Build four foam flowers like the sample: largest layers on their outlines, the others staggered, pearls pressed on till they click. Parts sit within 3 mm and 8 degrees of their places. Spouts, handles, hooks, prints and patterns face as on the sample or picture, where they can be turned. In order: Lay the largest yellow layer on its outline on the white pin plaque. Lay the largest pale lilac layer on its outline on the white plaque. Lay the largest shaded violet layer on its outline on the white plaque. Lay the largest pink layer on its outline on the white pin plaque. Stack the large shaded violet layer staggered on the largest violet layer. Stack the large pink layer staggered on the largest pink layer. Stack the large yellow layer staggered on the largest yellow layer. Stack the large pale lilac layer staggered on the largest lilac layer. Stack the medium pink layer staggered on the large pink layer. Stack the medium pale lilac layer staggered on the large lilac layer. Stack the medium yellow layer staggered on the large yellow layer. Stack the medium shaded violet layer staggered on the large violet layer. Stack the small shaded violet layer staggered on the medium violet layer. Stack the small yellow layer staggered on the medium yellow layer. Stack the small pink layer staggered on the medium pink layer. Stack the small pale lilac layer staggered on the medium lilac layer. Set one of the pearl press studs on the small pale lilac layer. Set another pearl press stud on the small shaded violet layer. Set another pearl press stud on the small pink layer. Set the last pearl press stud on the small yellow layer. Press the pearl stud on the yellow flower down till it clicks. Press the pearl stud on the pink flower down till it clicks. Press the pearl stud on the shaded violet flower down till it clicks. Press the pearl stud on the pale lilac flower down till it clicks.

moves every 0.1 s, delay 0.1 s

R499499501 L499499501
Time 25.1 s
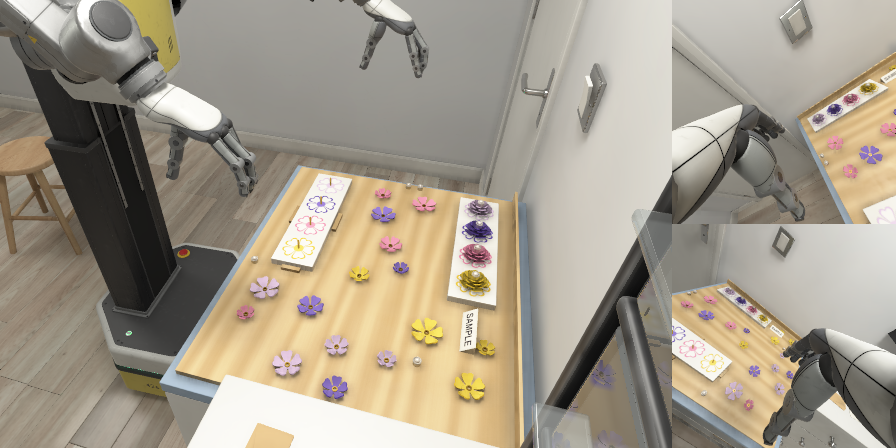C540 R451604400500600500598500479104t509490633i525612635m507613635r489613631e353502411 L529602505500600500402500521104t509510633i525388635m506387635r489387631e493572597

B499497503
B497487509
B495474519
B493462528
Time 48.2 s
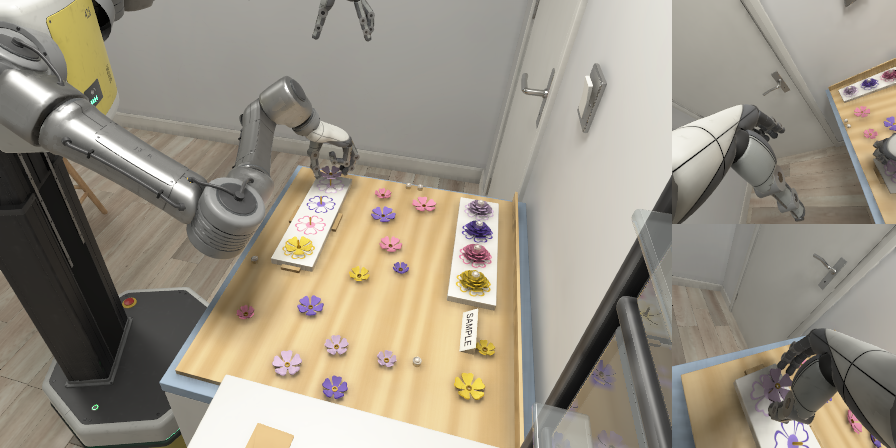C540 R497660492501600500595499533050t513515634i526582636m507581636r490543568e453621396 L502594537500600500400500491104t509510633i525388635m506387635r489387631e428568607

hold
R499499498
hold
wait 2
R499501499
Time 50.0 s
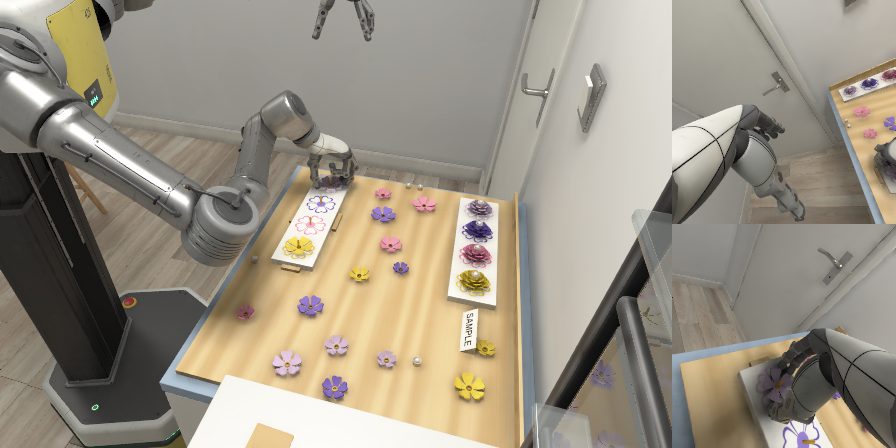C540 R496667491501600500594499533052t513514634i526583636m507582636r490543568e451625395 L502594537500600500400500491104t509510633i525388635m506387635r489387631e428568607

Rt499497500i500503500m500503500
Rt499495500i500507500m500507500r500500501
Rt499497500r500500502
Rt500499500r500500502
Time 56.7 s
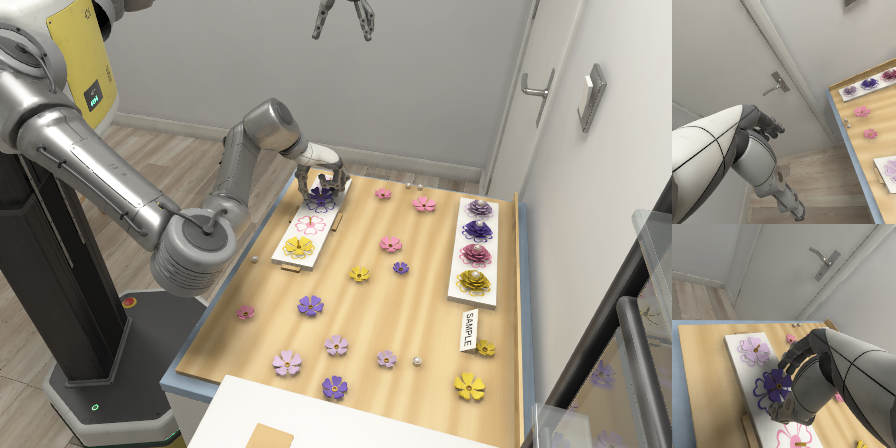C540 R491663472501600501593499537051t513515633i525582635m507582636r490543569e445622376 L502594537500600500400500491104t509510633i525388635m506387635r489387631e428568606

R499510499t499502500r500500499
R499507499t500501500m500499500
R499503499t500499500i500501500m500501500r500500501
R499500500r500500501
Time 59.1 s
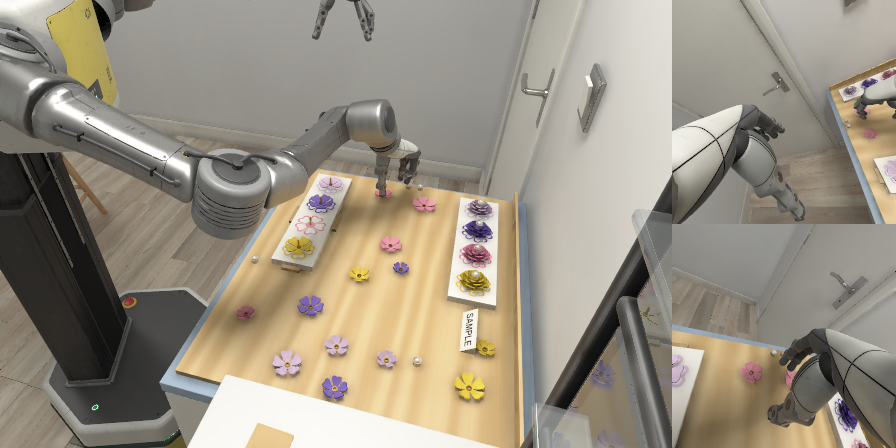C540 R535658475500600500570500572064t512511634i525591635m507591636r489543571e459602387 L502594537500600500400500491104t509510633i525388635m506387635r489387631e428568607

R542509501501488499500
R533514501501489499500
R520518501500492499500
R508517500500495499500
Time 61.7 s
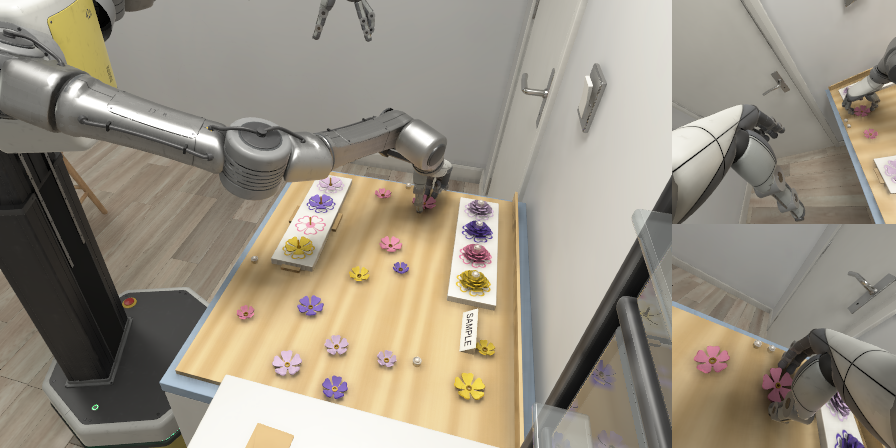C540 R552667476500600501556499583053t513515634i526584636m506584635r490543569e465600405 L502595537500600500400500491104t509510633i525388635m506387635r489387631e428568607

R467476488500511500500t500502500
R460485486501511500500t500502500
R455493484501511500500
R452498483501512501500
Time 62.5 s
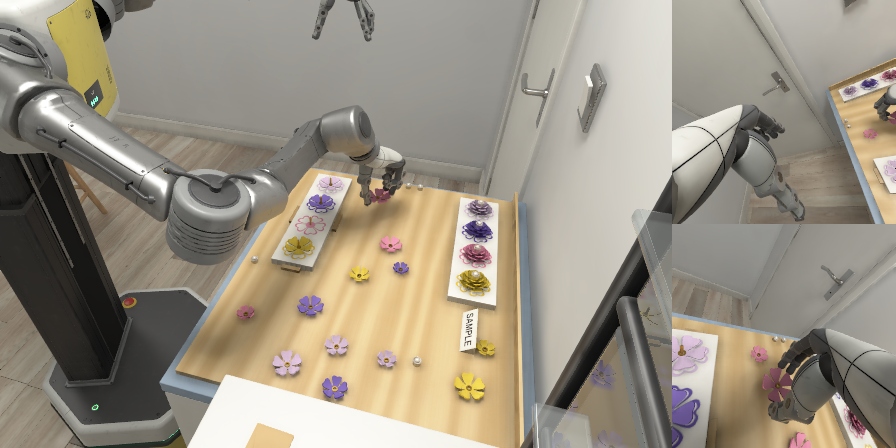C540 R517658464502600501581498559052t513515634i525583636m507583636r490543569e449606370 L502594537500600500400500491104t509510633i525388635m506387635r489387631e428568607

R448501482500514501500e479512478
R451500483500513501500
R455500485499511501500
R460501486499510501500t499503500
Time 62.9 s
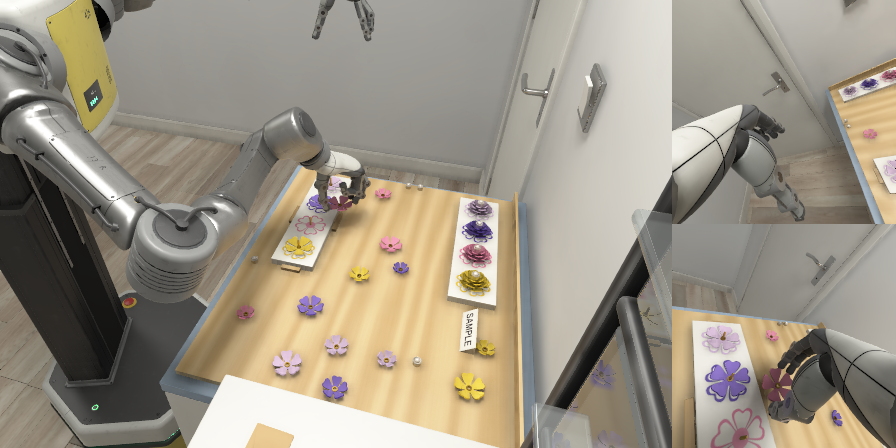C540 R497658457502600501590497543051t513516634i526583636m507583636r490543569e440611360 L502594537500600500400500491104t509510633i525388635m506387635r489387631e428569607

R469504490499508501500t499503500
R479505493500506501500t499502499
R490504497t499502499
R497501498499502501500t499502500
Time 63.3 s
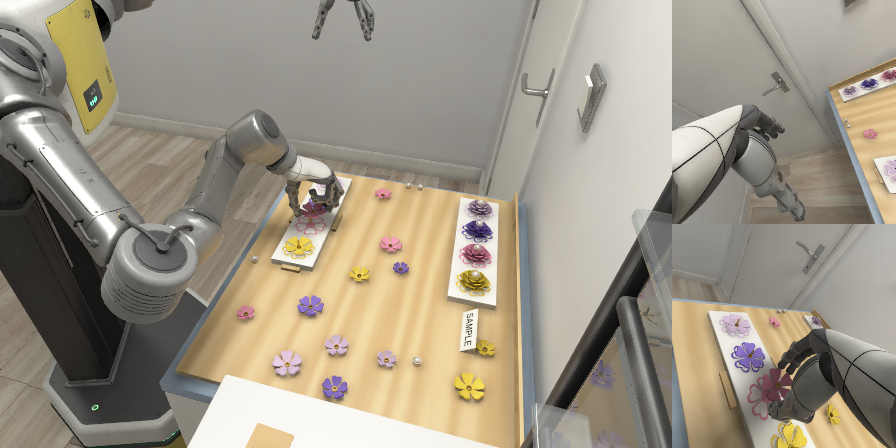C540 R486659453502600501594498534051t513516634i526583636m507583636r490543569e436614358 L502594537500600500400500491104t509510633i525388635m506387635r489387631e428569606

R499500499t499503500
Rt499503500
Rt499503500m500498500
R499501500t499503500
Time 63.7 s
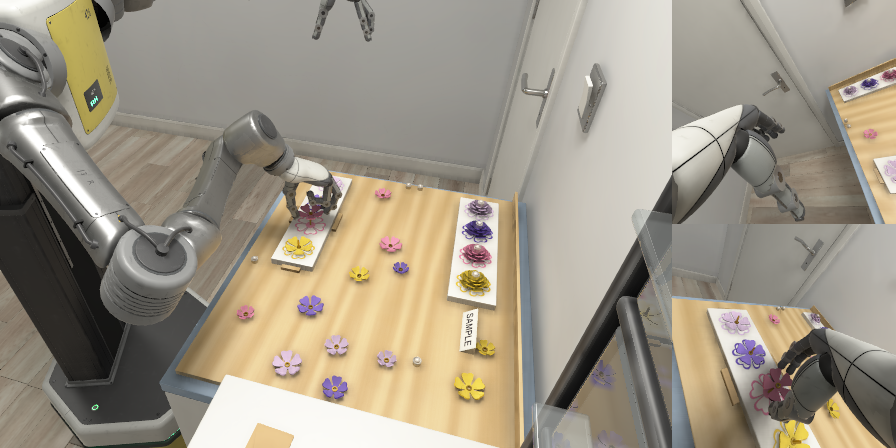C540 R486660453501600500595499532051t513516634i526583636m507583636r490543569e436615358 L502595537500600500400500491104t509510633i525388635m506387635r489387631e428569606

R499503499t499503500
R499505499t499503499i500498499
R499506499t499503499
R499508500t499503500
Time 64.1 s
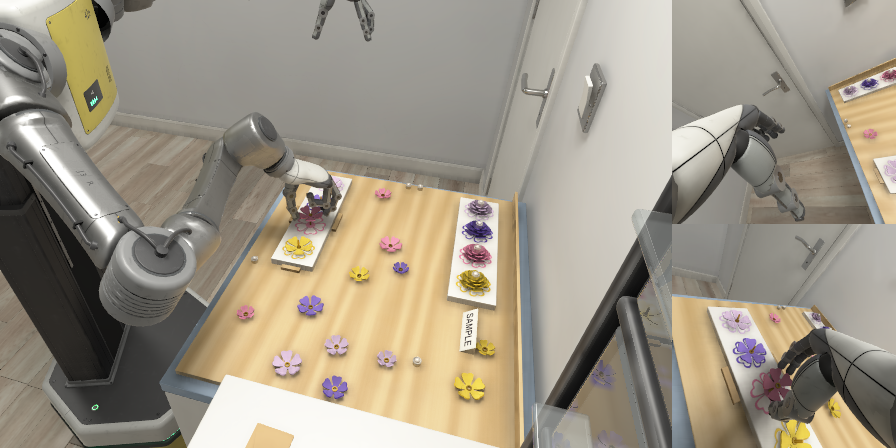C540 R485661452501600500595499532050t513516634i526582635m507582636r490543569e435616358 L502594537500600500400500491104t509510633i525388635m506387635r489387631e428569606

R499509500t499503500
R499510500t499503500
R498510500t499502499i500499500e499502500
R499507500t500501500i500499500m500499500e499501500
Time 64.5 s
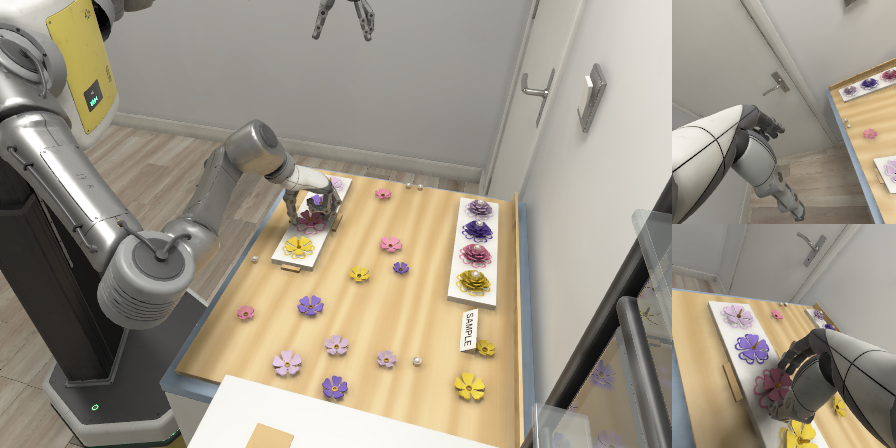C540 R485666452501600500595499532050t513516634i526582635m507582636r490543569e434618359 L502594537500600500400500491104t509510633i525388635m506387635r489387631e428569606

Rt500499500i500501500m500501500
R499500500
Rt500499500i500502500m500502500
Rt500499500
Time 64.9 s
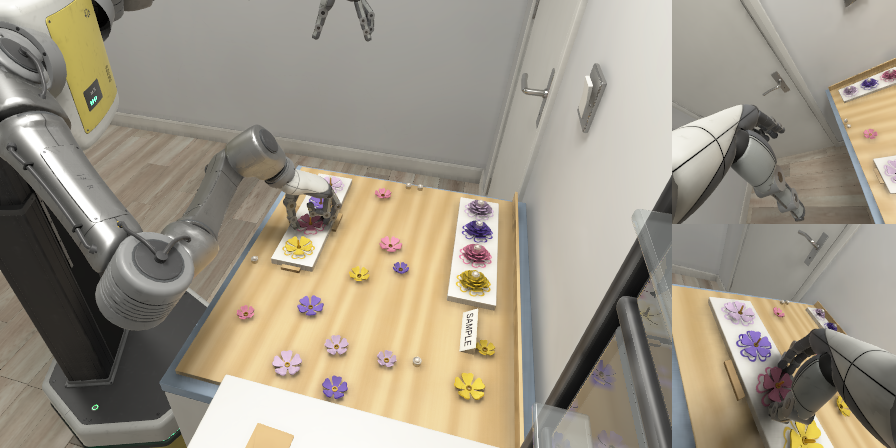C540 R486667452501600500595499532052t513515634i526583635m507583636r490543569e434618359 L502594537500600500400500491104t509510633i525388635m506387635r489387631e428568607

Rt499497500i500503500m500503500
Rt499496500i500505500m500506500r500500501
Rt500497500i500505500r500500502
Rt500499500
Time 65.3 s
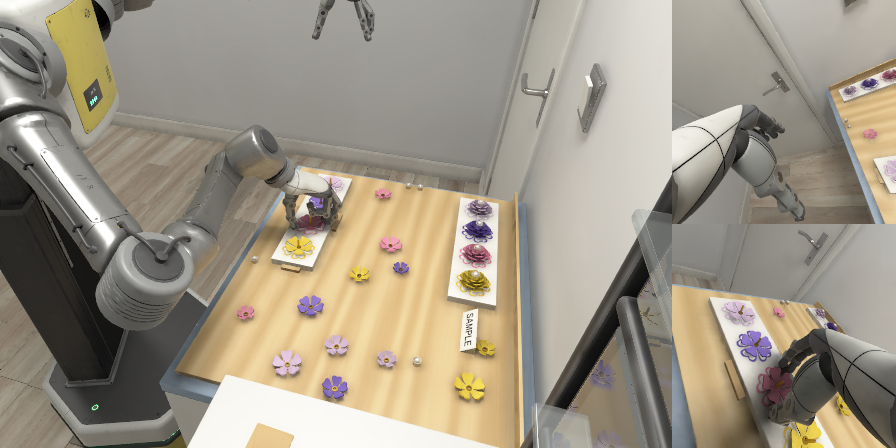C540 R485667452501600500595499532060t512511634i526587635m507588636r490543569e434618359 L502594537500600500400500491104t509510633i525388635m506387635r489387631e428568606

R499495499t500501500
R499485497500499500500r500500501
R499479489
R500479476500499500500
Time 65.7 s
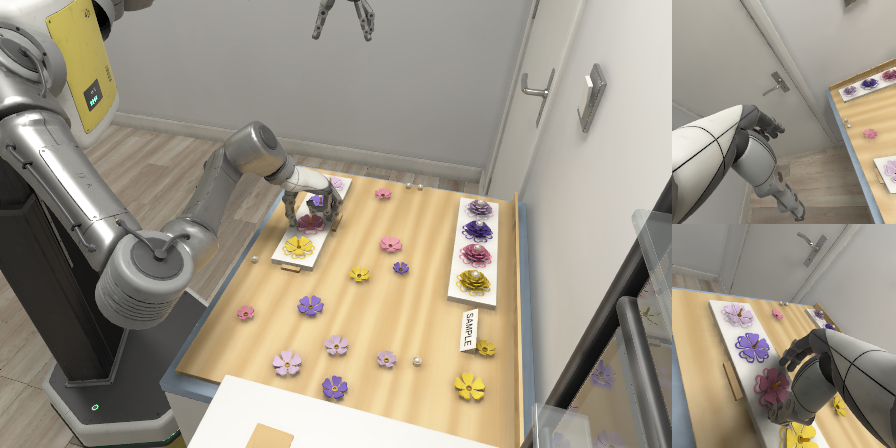C540 R485662451501600500594499533062t512512634i526589635m507590636r490543571e434615357 L502595537500600500400500491104t509510633i525388635m506387635r489387631e428568606

R501484465500499500500t500501500i500499500m500499499
R501490459500498500500t500503500i500498500m500498499r500500499
R501496455t500501500m500499500r499500500e475472468
R501498452500498500500t500502500m500499500e472469468
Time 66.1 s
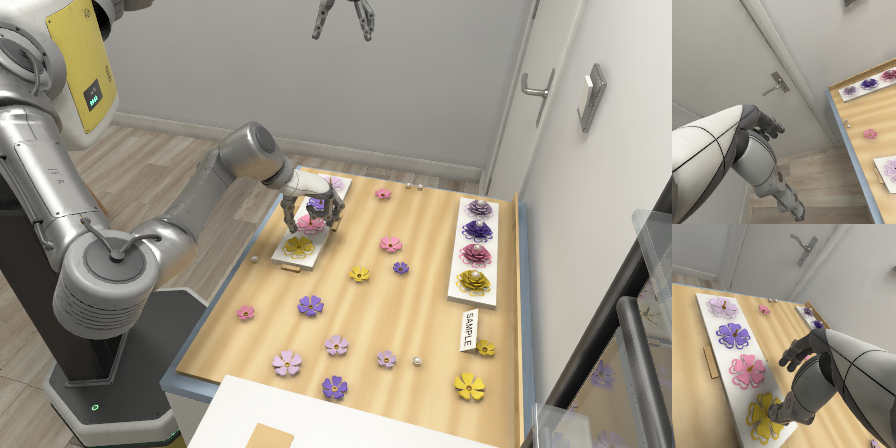C540 R486658437501600500594499535059t512513634i526588635m507589635r489543571e428607347 L502594537500600500400500491104t509510633i525388635m506387635r489387631e428568607

R501499450t500501500r500500501
R501499448500498500500
R501500449
R501501452500499500500
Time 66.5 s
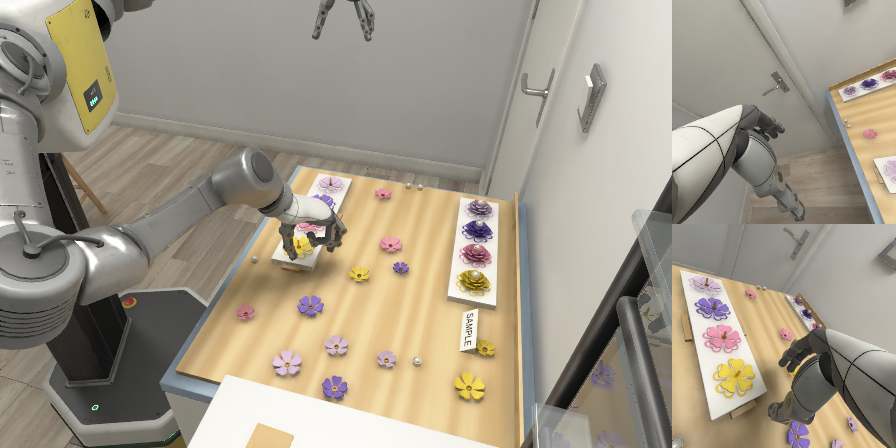C540 R487658416501600500593499537057t513514634i526588635m507588635r489543572e416595335 L502594537500600500400500491104t509510633i525388635m506387635r489387631e428569606

R501505457500499500500
R501511462500498500500
R500516471
R500517483
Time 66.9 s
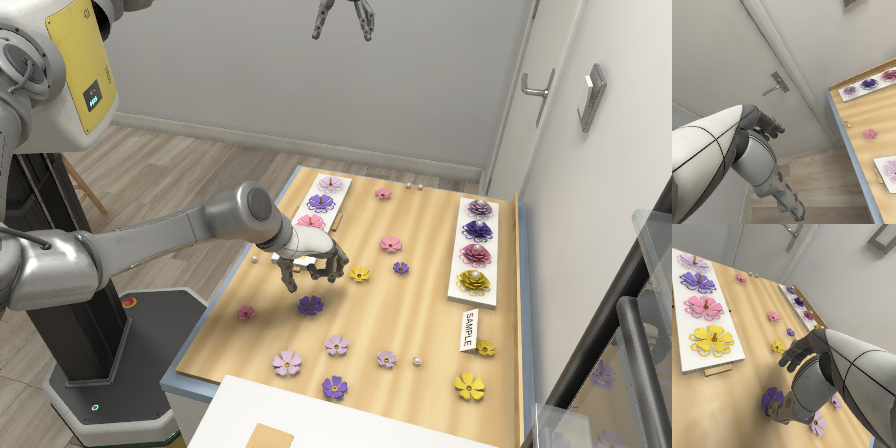C540 R488662398501600501592499540057t513514634i526588635m507588635r489543572e404584328 L502594536500600500400500491104t509510633i525388635m506387635r489387631e428569606

R499514493
R499508499
hold
hold
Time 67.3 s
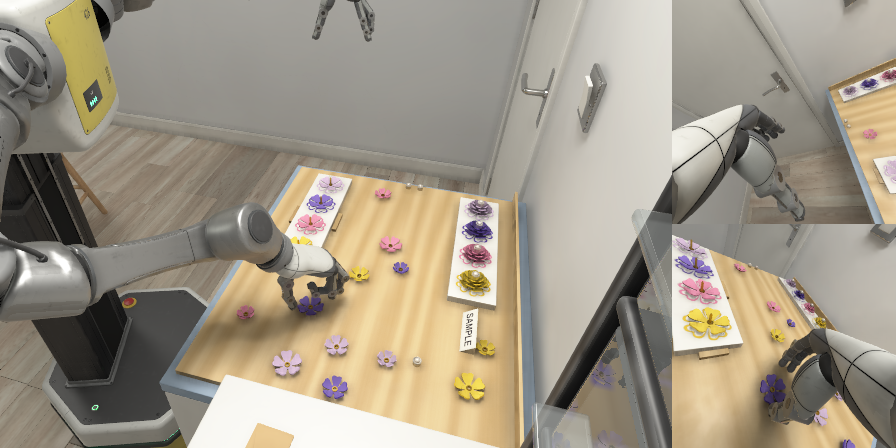C540 R488666396501600501592499539057t513514634i526588635m507588635r489543572e403587328 L502594536500600500400500491104t509510633i525388635m506387635r489387631e428569606

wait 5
R499502501
R498506501
R498510500
R498510500t500501500i500498500m500499500
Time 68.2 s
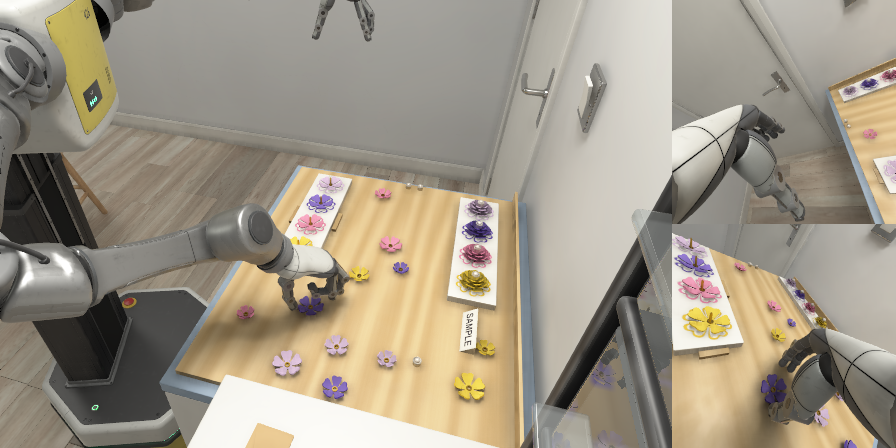C540 R488668396501600500592499539057t513514634i526588635m507588635r489543572e404588328 L502594536500600500400500491104t509510633i525388635m506387635r489387631e428569606

R499508501t501505500i500495500m500495500
R499504501i500495500
R499501500t501504500i500495500m500495500
R499500500t501504500i500496500m500496500
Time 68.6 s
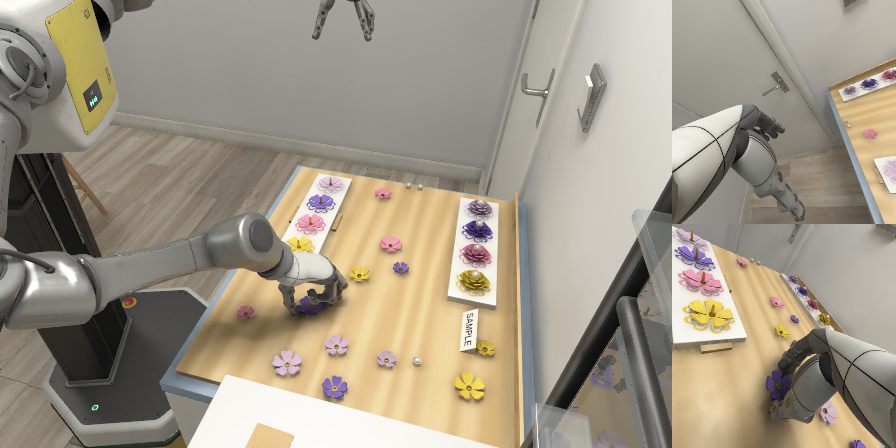C540 R488671396501600501592499539050t513518634i526583635m507584635r489543572e403590328 L502594536500600500400500491104t509510633i525388635m506387635r489387631e428569606

Ri500496500m500496500
Rt500499500i500496500m500496500
Rt500501500i499500500m501500500
Rt500502500i500501500m500501500r500500499
R499499501r500500498
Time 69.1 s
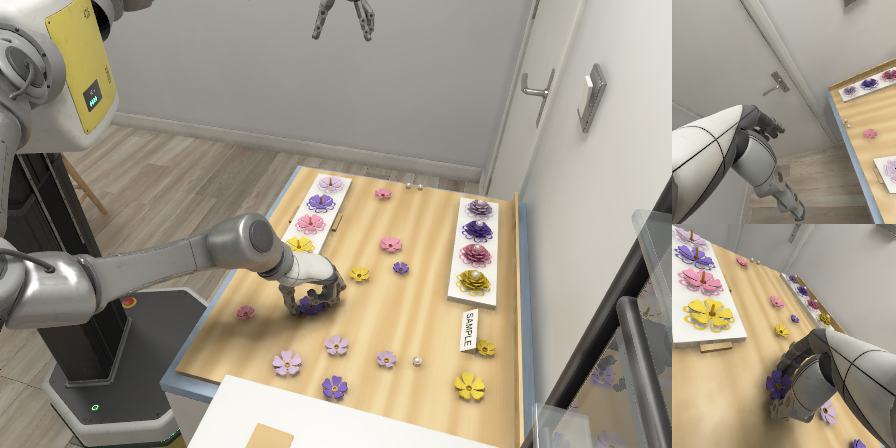C540 R488671396500600500592499539046t513518634i525580635m507580635r489543571e404590328 L502594537500600500400500491104t509510633i525388635m506387635r489387631e428569606

R499490501t500503500i500499500m500499500
R499480504500502500500r500500498e503487499
R500471514500506500500e509490502
R500470526500509500500
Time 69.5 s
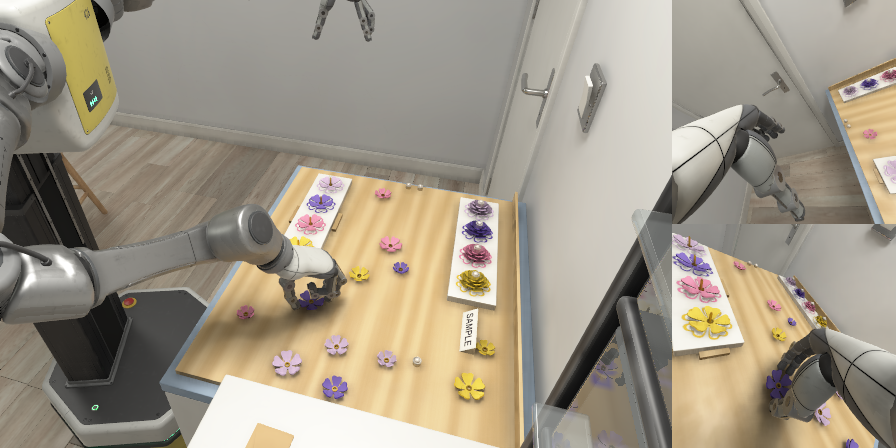C540 R488666397500600500593500537045t513519634i526580635m507580635r489543569e404588328 L502594536500600500400500491104t509510633i525388635m506387635r489387631e428569606

R501477537500511500500
R501486544500512500500
R501494550500513500500
R501497554499513500500
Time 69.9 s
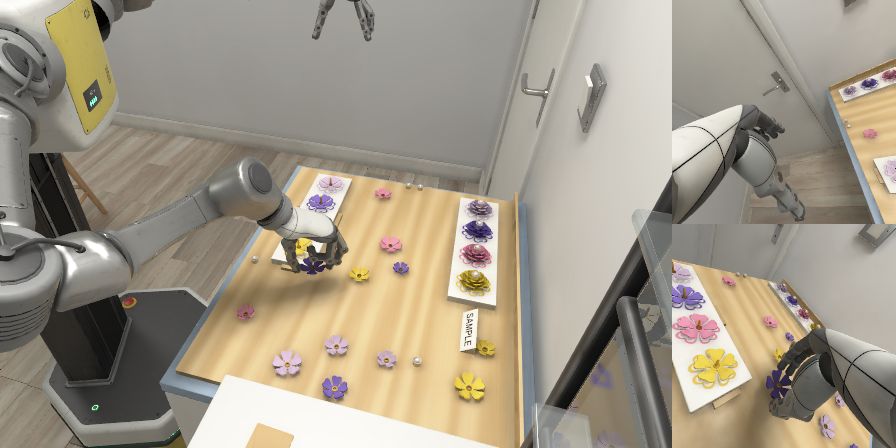C540 R489658415500600501598500519044t513520634i526580635m507580635r489543569e415597335 L502594537500600500400500491104t509510633i525388635m506387635r489387631e428569606

R501499558499514500500e547542544
R502499560499515500500e548539551
R502499561500515499500e546537559
R501499560500515499500t500502500m500498500e542534564
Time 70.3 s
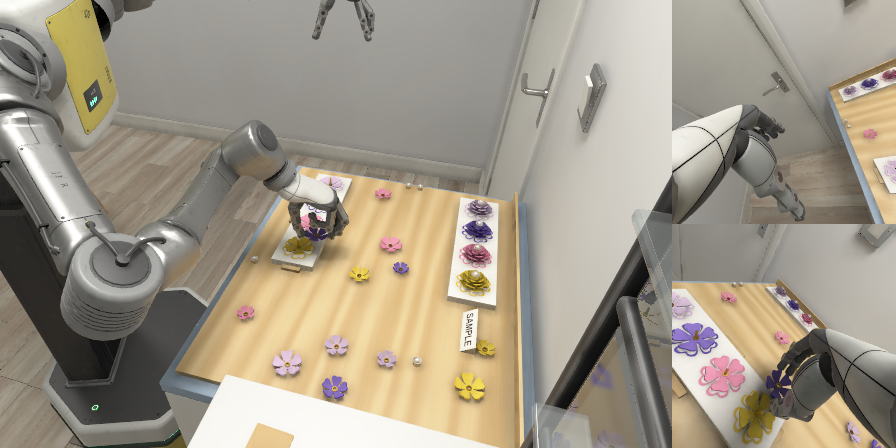C540 R490658439501600501600499499044t513520634i526580635m507580635r489543569e434614355 L502594537500600500400500491104t509510633i525388635m506387635r489387631e428568606

R501500557499514500500e537528566
R501499554499513500500i500499500e532522566
R501500550500512500500e525516562
R501500544500511500500e519513555
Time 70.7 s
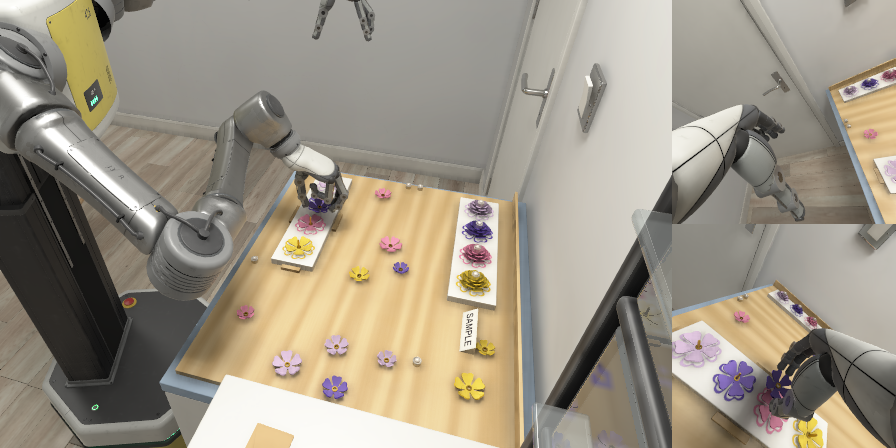C540 R490658459501600500598499482044t513520634i526580635m507580636r489543569e444622375 L502595537500600500400500491104t509510633i525388635m506387635r489387631e428568606

R500502533500509500500e512509543
R499504522500506500500
R499503510500503499500
hold
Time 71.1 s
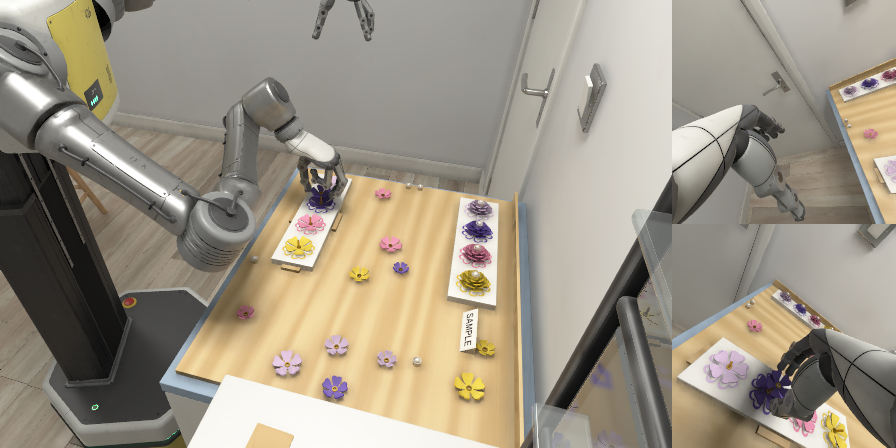C540 R491660472501600500595499470044t513520634i526579635m507579636r489543569e450627394 L502595537500600500400500491104t509510633i525388635m506387635r489387631e428568606

hold
hold
R500499499
hold
R500499499
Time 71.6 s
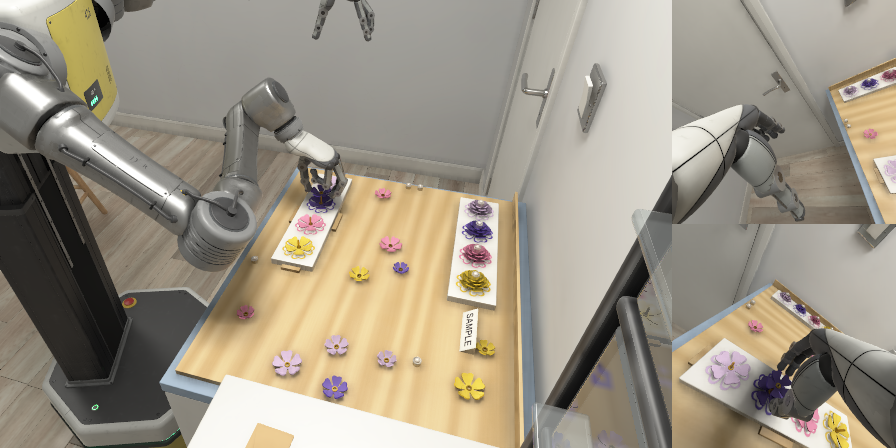C540 R491660472501600500595499470044t513520634i526579635m507579636r489543569e450627394 L502594537500600500400500491104t509510633i525388635m506387635r489387631e428568606

R500499498
hold
hold
hold
R498501499
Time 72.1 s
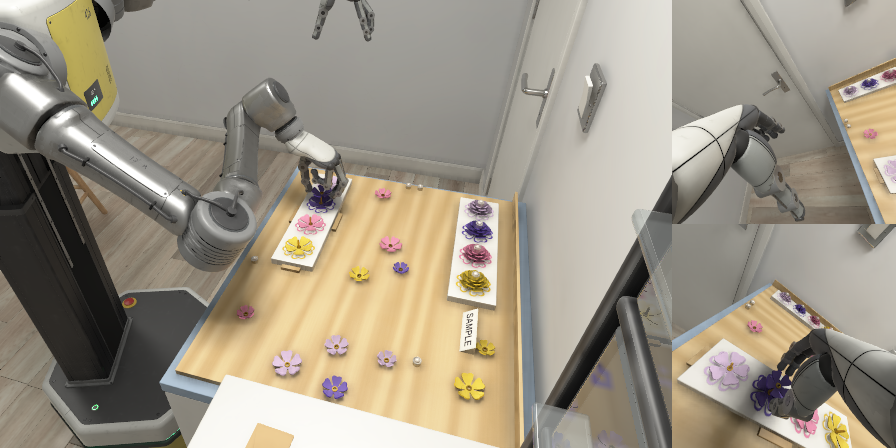C540 R491660472501600500595499470043t513520634i526579635m507579636r489543569e450627394 L502595537500600500400500491104t509510633i525388635m506387635r489387631e428568606

R498503499
R498504499
R499505499
R499508499
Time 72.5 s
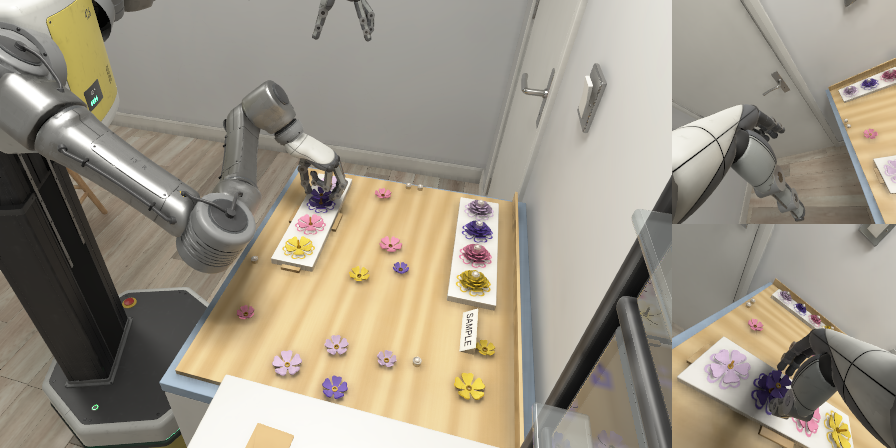C540 R491661472501600500595499470043t513520634i526579635m507579636r489543569e449627394 L502594537500600500400500491104t509510633i525388635m506387635r489387631e428568606

R499510500
R499508499t500501500m500501500
R500504499t500501500i500501500
Rt500498500i500503500m500504500r500500501
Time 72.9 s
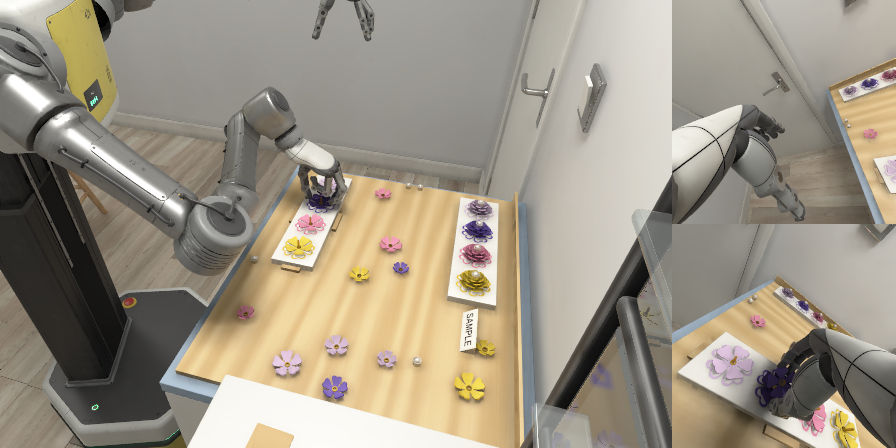C540 R491665472501600500595499470043t514520634i526579635m507580636r489543569e448629393 L502595537500600500400500491104t509510633i525388635m506387635r489387631e428568606

Rt499495500i500506500m500506500r500500502
Ri500506500m500506500
hold
Rr500500501
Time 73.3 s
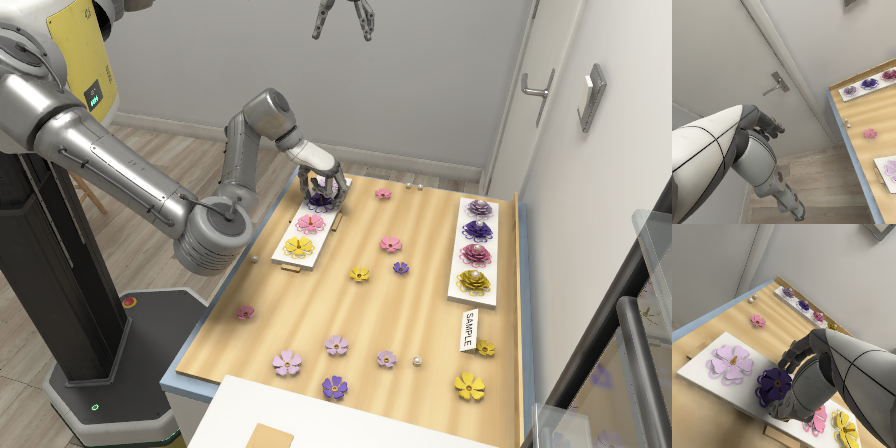C540 R491665472501600500595499470055t513515634i526586635m507586636r489543571e448629393 L502594537500600500400500491104t509510633i525388635m506387635r489387631e428568606

hold
hold
hold
R498499499
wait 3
R499494500
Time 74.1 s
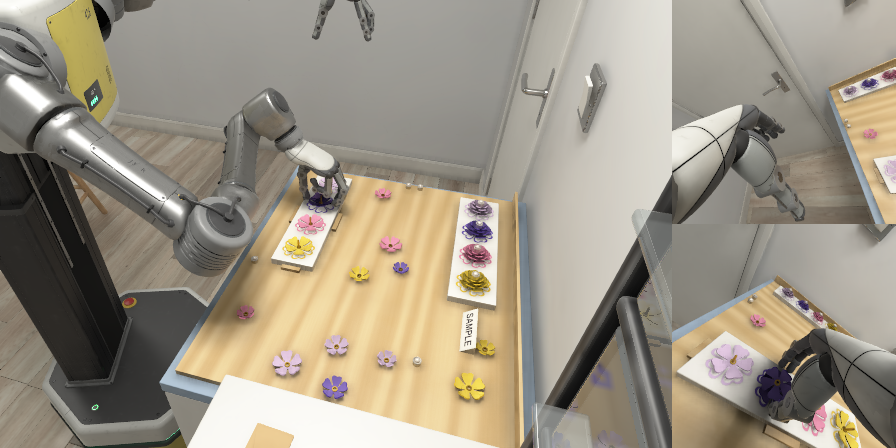C540 R491665472501600500595499470055t513515634i526586635m507586636r489543571e448629393 L502594537500600500400500491104t509510633i525388635m506387635r489387631e428568606

R499488500
R499481500
R499477499e508489502
R499476499
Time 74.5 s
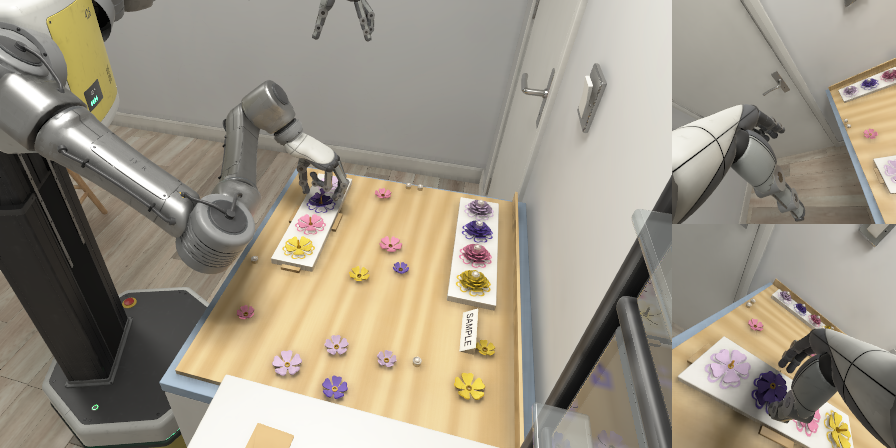C540 R491659472501600500595499470055t513515634i526586635m507586636r489543571e450627394 L502595537500600500400500491104t509510633i525388635m506387635r489387631e428568606

R499480499
R498488500
hold
hold
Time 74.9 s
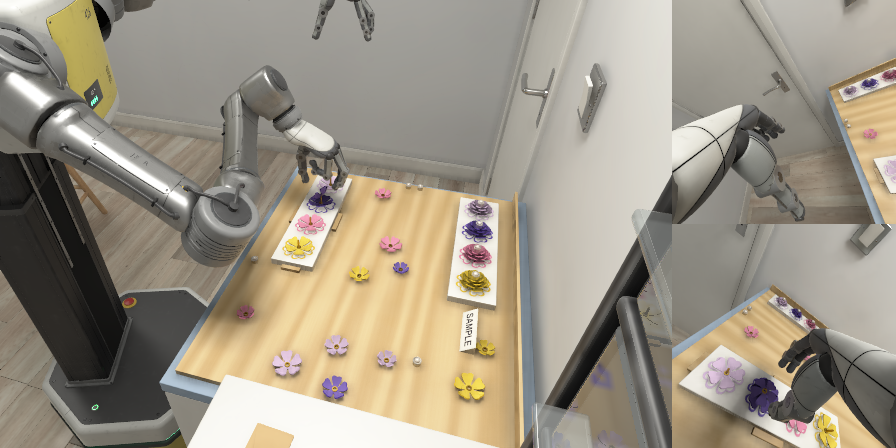C540 R491653472501600500595499470055t513515634i526586635m507586636r489543571e451624394 L502595537500600500400500491104t509510633i525388635m506387635r489387631e428568606

hold
Ri500501501m500499499
Rt499494501i498508502m499488495
Rt498485501i495517501m498469477
Rt497479499i494521498m499464457
Rt497482498i493516497m501477455
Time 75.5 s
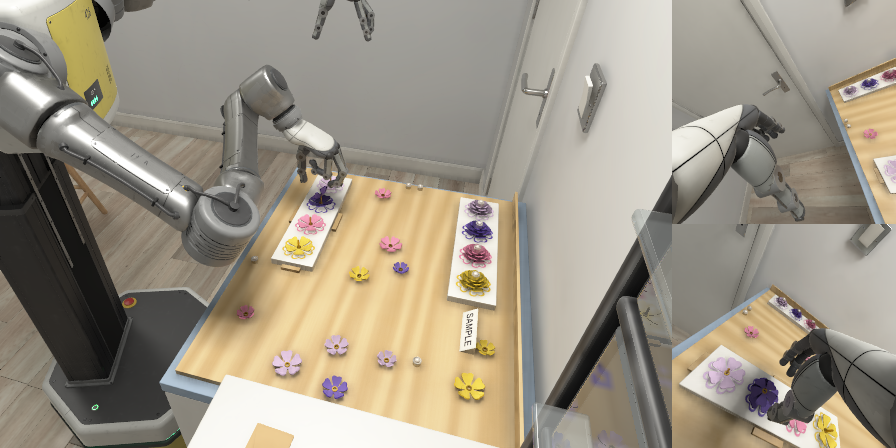C540 R491653472501600500595499470059t511508636i523596637m505569626r489543571e451624395 L502594537500600500400500491104t509510633i525388635m506387635r489387631e428568606

Rm501492475
Rm501498492
Rm500501496
Rm500501496
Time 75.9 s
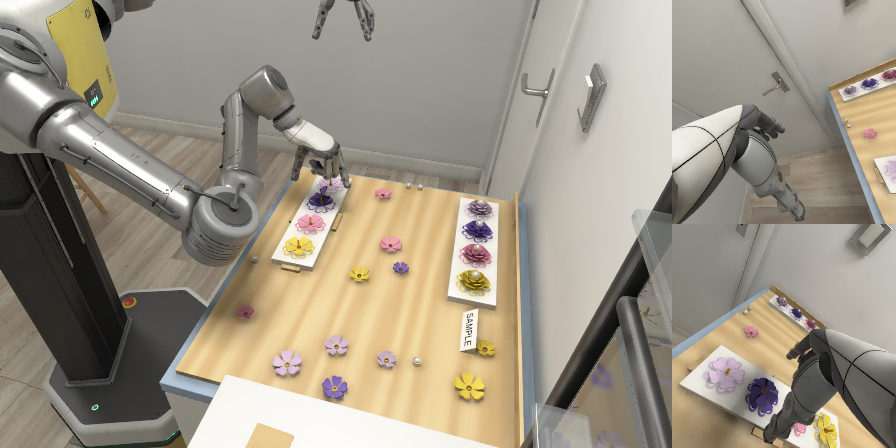C540 R491653472501600500595499470072t509490633i516612634m507546584r489543571e451624395 L502594537500600500400500491104t509510633i525388635m506387635r489387631e428568606

R498499501498497500500t501506501i500497501
R495500505493492500500t502510501i500493501
R493500508489488499500t502512501i500491501
R492500509488486499500t502511500i500491500
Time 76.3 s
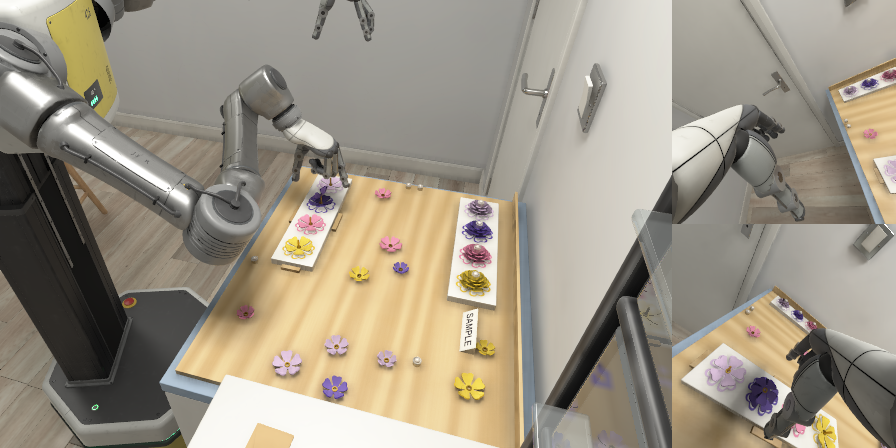C540 R490653473501600493597497477062t510498634i516606636m506547580r489543571e453622397 L502594537500600500400500491104t509510633i525388635m506387635r489387631e428568606

R492500509489486499500t502510500i500491500
R492500508489486499500t502510500i500490500
R493500507488486499500t501505500i500490500e510485508
R493501507488486500500t501504500i500496500
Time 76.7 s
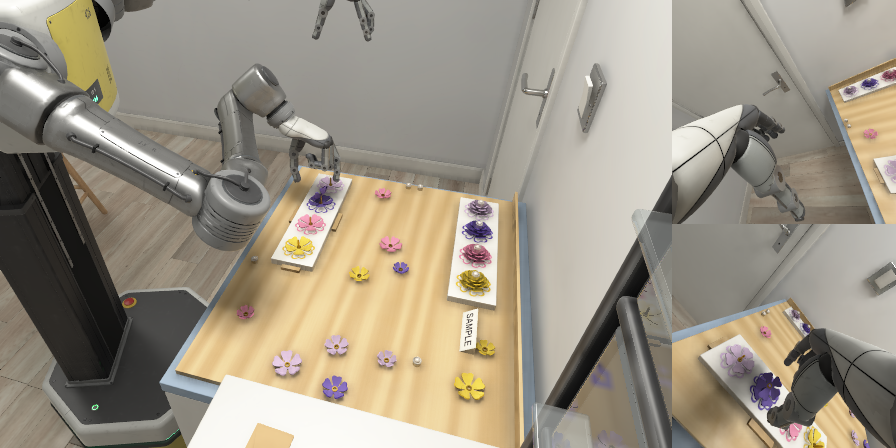C540 R487654476505598479600493495045t512510634i516595636m506547580r489543571e456619400 L502595537500600500400500491104t509510633i525388635m506387635r489387631e428568606

R494501506489486500500t501503500i500496500
R494501506489486499500t499500500i500499500
R494502505489486499500t500499500i500498500m500500499r500500499
R494502504488486500500t500501500i500498500m501500500r500500501
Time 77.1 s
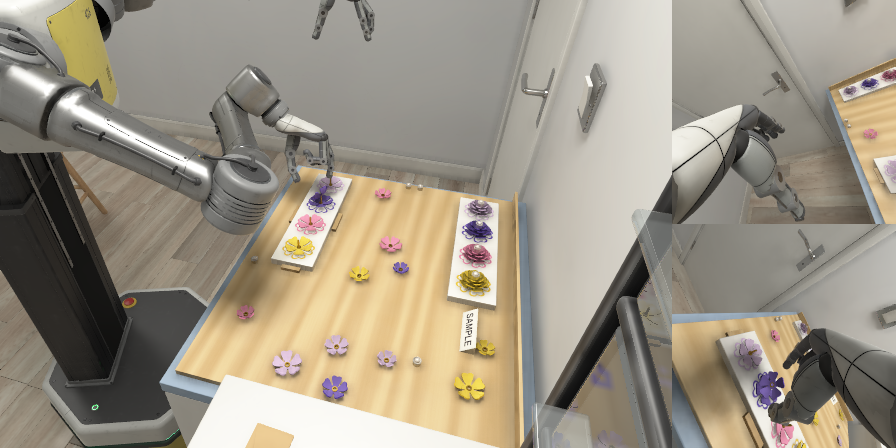C540 R485654478512593465598493517038t513514634i517589636m506547580r489543571e459614403 L502595537500600500400500491104t509510633i525388635m506387635r489387631e428568606

R495502504488485500500t499500500m501500500r500501500
R496502504489485499500m500500499r500500499
R496503503489486499500t500501500i500499500m499500500r500499500e506486506
R496503502489486499500t499500500i500498500r500499500e506486506
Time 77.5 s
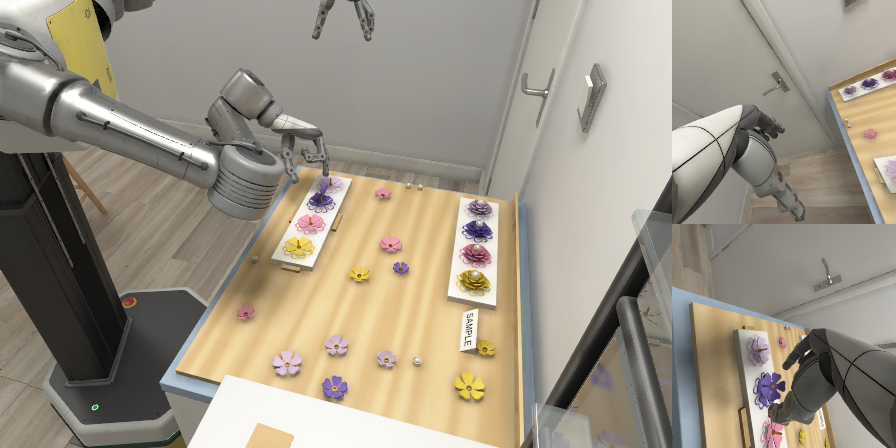C540 R484655480523585452592498540038t512513634i517587636m507547579r489544571e462608407 L502595537500600500400500491104t509510633i525388635m506387635r489387631e428568606

R496503502489486499500m500500499r500500499e506486505
R496504501489486500500t500501500i499500500m500500501r500501500e505488504
R497503501488486500500t500501500i500499500m500500501
R498504500488486499500m500500499r500500499
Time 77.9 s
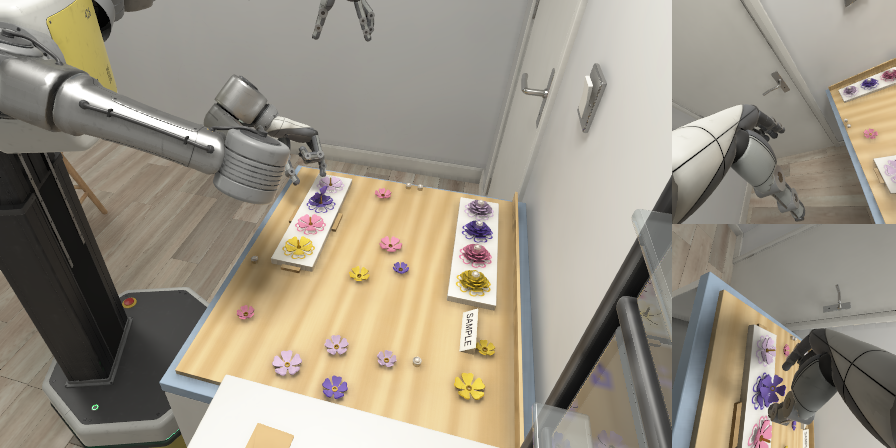C540 R483657481534576444582505557036t513514634i516586636m506547580r489544571e464603409 L502595537500600500400500491104t509510633i525388635m506387635r489387631e428568606

R498504499489486499500t500501500i500501500m500500501r500500501
R498505498489486500500i500501500m500500501r500500501
R499504498489486500500t500501500m500500501
R499505498489486499500
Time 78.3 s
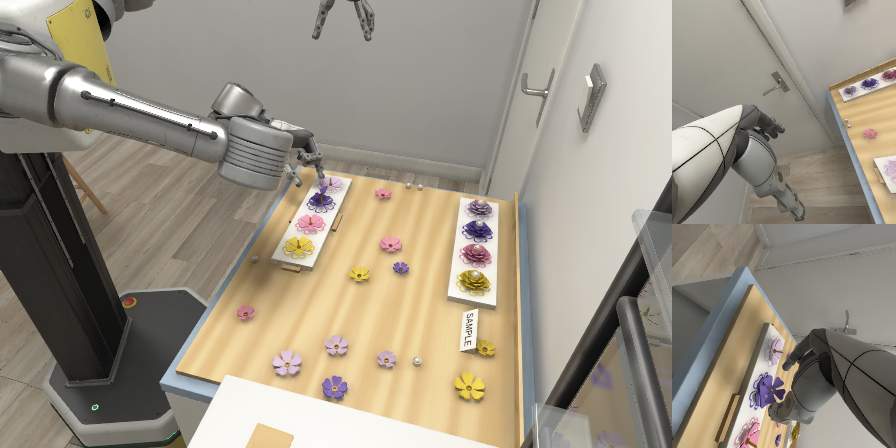C540 R483658480547565440569515571036t513515634i516586636m506547580r489544571e466598410 L502594537500600500400500491104t509510633i525388635m506387635r489387631e428568606

R500505497489486499500
R500505496488486499500
R500504496491489500500
hold
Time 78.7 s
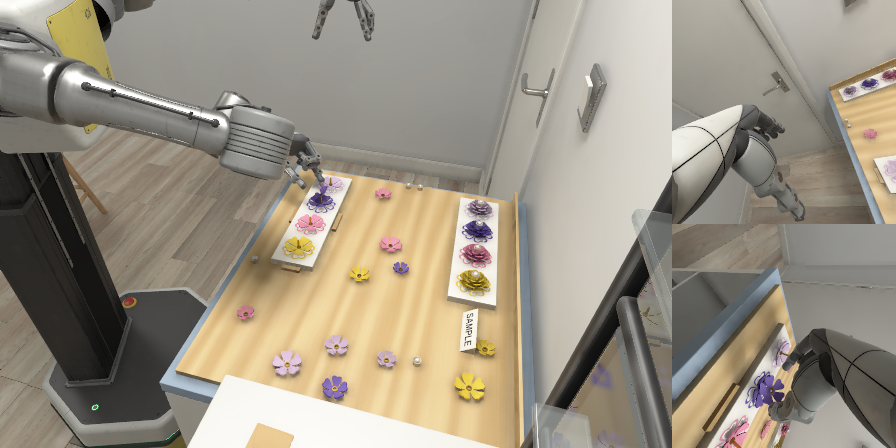C540 R484660480559556441556525579035t513515634i516586636m506547580r489544572e467595411 L502595537500600500400500491104t509510633i525388635m506387635r489387631e428568606

R499500499499499500500
hold
hold
R501501497501498498500e500498498
